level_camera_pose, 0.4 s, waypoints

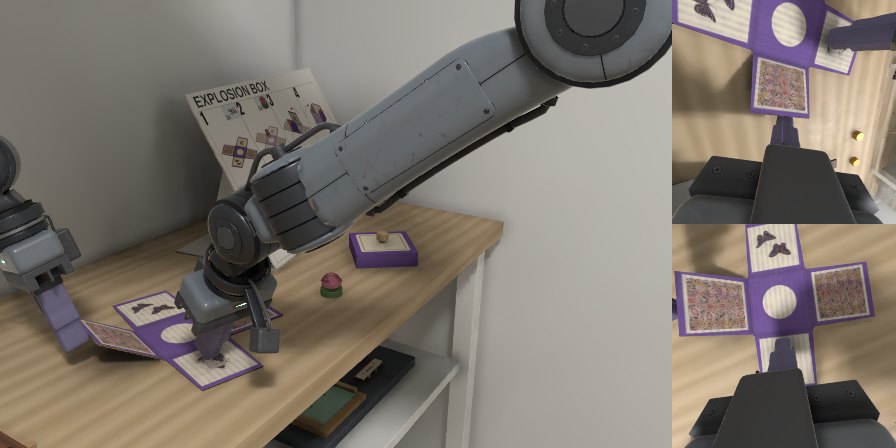R -150 391 676, -33 86 38, 75 0 67, 0. L -296 363 645, 35 94 -5, 62 -27 -74, 0. Base. Camera 410, 0 33 94, 100 0 0
R463598419467586538575500567000 L426591411535594495562473426000 B500500500

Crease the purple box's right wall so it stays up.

R462599418467587537574500567000 L432587417547587516559483421000
